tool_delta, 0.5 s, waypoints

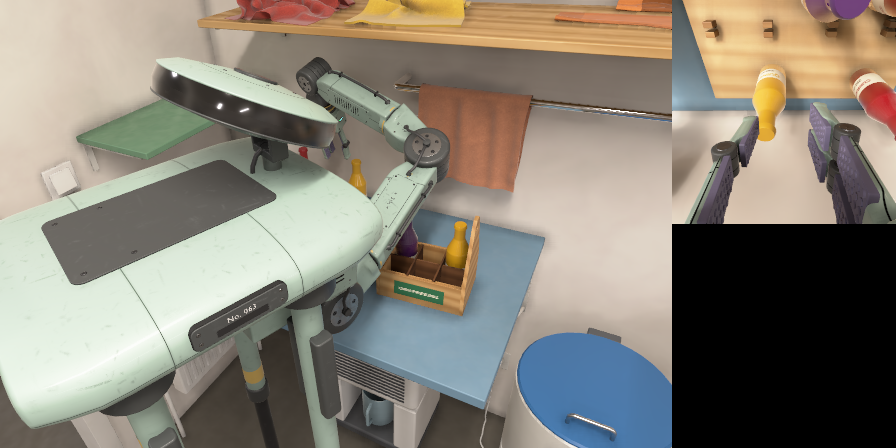R -33 583 1237, 17 95 27, -86 1 51, 46. Base. Camera 817, -4 56 83, 100 6 0

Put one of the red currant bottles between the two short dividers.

R451632517475491438500 B500500500
